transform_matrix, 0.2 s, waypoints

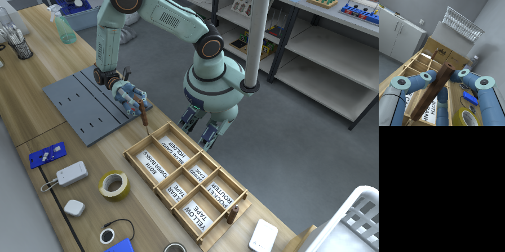R 360 64 212, -2 100 1, 100 2 0, 24, tips 0 -18 148, 17 12 146, -17 12 146. Base. Camera 604 620 810, -41 -47 -78, -75 66 0
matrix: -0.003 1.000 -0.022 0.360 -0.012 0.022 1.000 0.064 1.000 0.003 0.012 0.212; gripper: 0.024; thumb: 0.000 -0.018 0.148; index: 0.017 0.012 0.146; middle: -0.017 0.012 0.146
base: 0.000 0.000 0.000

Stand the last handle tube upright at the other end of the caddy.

matrix: -0.005 1.000 -0.022 0.360 0.012 0.022 1.000 0.064 1.000 0.004 -0.012 0.180; gripper: 0.009; thumb: 0.000 0.001 0.138; index: 0.012 -0.002 0.142; middle: -0.013 -0.001 0.142
